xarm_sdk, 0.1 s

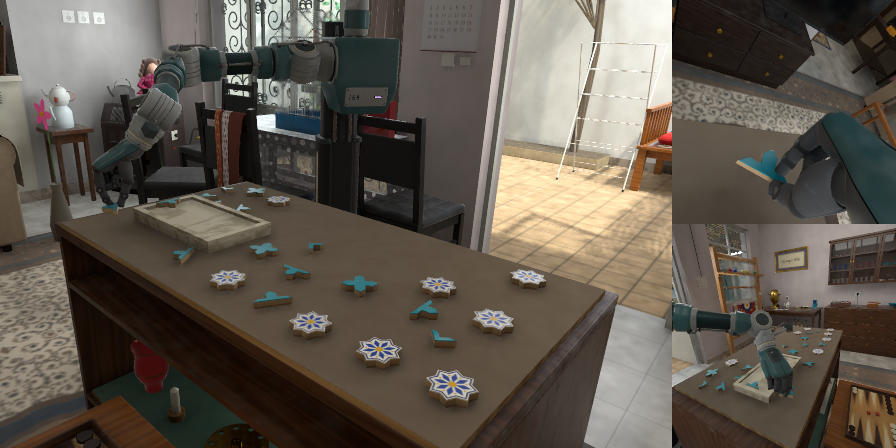R 414 -674 887, 0 0 -100, -1 -100 0, 0, tips 15 39 124, 16 58 125, 7 44 66, -10 41 58, -21 40 53. Base. Camera 1576 -548 1229, -90 29 -33, 30 95 3
arm.set_servo_cartesian([414.4, -674.2, 887.5, 179.7, 0.2, -0.3])
arm.set_gripper_position(0)
arm.move_thumb(15.0, 39.1, 124.2)
arm.move_index(15.8, 58.0, 125.1)
arm.move_middle(6.8, 44.0, 66.4)
arm.move_ring(-10.0, 40.6, 58.2)
arm.move_little(-21.4, 40.1, 52.9)
base.move(0.0, 0.0, 0.0)

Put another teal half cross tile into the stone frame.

arm.set_servo_cartesian([399.9, -625.9, 901.7, 179.8, 0.2, 7.2])
arm.move_thumb(15.9, 47.0, 121.3)
arm.move_index(16.8, 49.3, 122.2)
arm.move_middle(6.8, 44.0, 63.4)
arm.move_ring(-9.6, 41.5, 56.6)
arm.move_little(-21.4, 41.1, 50.9)
base.move(0.1, 0.1, 0.0)
